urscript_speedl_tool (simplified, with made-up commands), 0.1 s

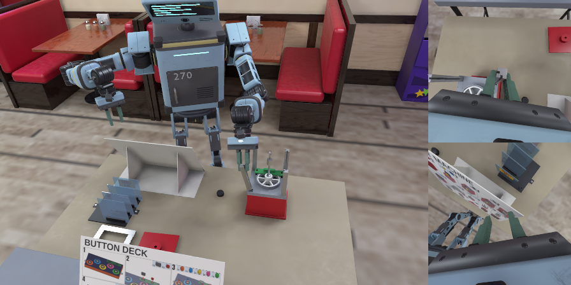R -467 726 1202, 9 99 -14, -84 0 -55, 36. L 77 812 952, 0 84 -55, -93 20 31, 18. Base. Camera 1074, -3 58 81, 100 5 0

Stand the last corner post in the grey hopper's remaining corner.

right: speedl(in_tool([0.000, 0.000, 0.000, 0.00, 0.00, 0.00]), a=5)
right: rq_move(170)
left: speedl(in_tool([-0.024, -0.045, -0.011, -0.01, 0.04, -0.18]), a=5)
left: rq_move(255)
set_base([0.000, 0.000, 0.00])
